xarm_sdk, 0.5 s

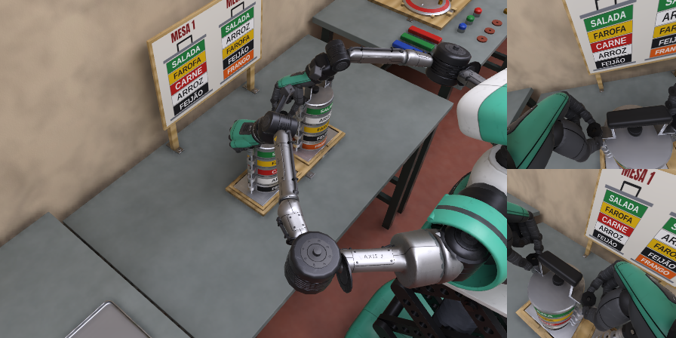R 620 35 238, -8 34 -93, 97 22 0, 9, tips 12 30 124, 17 64 125, 7 44 65, -10 41 57, -21 41 52. L 620 178 237, 10 -33 -94, -95 -31 1, 10, tips 15 -29 124, 15 -63 126, 7 -44 64, -9 -41 57, -21 -41 52. Base. Camera 36 869 1201, 41 -50 -76, -77 -64 0
right.set_servo_cartesian([620.0, 35.2, 237.8, -179.8, -20.8, 102.9])
right.set_gripper_position(76)
right.move_thumb(12.2, 30.1, 123.8)
right.move_index(16.6, 63.7, 124.8)
right.move_middle(6.7, 43.7, 64.5)
right.move_ring(-9.5, 41.2, 56.9)
right.move_little(-21.4, 41.0, 52.1)
left.set_servo_cartesian([619.6, 177.6, 237.2, 179.7, -20.3, -71.9])
left.set_gripper_position(84)
left.move_thumb(15.1, -29.1, 124.3)
left.move_index(15.4, -62.9, 125.6)
left.move_middle(6.8, -44.3, 64.2)
left.move_ring(-9.5, -40.7, 57.3)
left.move_little(-21.4, -40.5, 51.8)
base.move(0.0, 0.0, 0.0)

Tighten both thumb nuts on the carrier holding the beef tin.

right.set_servo_cartesian([620.9, 34.4, 237.3, -180.1, -20.3, 102.7])
right.set_gripper_position(0)
right.move_thumb(22.8, 70.3, 103.7)
right.move_index(22.0, 27.9, 105.9)
right.move_middle(6.7, 44.7, 63.0)
right.move_ring(-10.3, 42.9, 55.9)
right.move_little(-21.7, 41.7, 50.6)
left.set_servo_cartesian([620.3, 178.0, 237.8, 179.6, -20.1, -72.0])
left.set_gripper_position(0)
left.move_thumb(21.0, -70.1, 104.3)
left.move_index(23.3, -24.2, 103.6)
left.move_middle(6.8, -45.3, 62.6)
left.move_ring(-10.1, -43.3, 55.7)
left.move_little(-21.1, -40.5, 51.7)
base.move(0.0, 0.1, 0.0)
